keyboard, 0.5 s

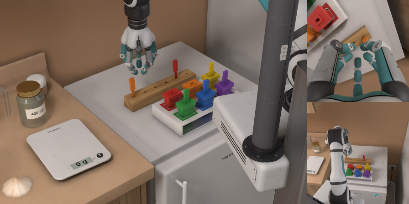R -57 849 1406, 0 100 0, -63 0 78, 27, tips 0 -22 147, 21 -6 147, 13 17 147, -13 17 146, -20 -7 147. Base. Camera 1001, -1 57 82, 100 1 0

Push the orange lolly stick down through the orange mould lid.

> a13 f13 s2
